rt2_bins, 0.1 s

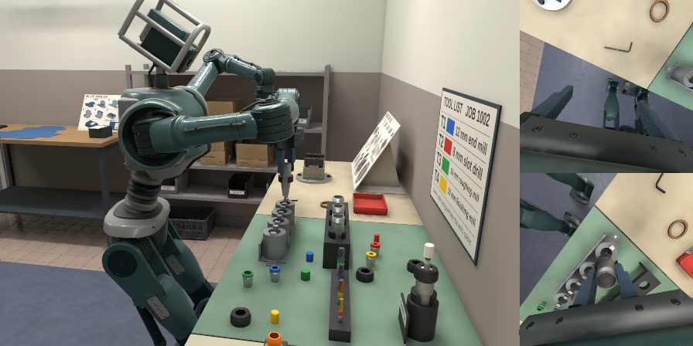R 396 -38 183, 0 0 -100, 73 68 0, 32. L 341 240 231, 0 0 -100, 0 -100 0, 110. Base. Camera 286 -1251 512, 2 96 -27, 100 -3 0

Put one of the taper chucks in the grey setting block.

0 128 128 118 128 128 128 255 128 128 128 128 128 128 0 128 128 128
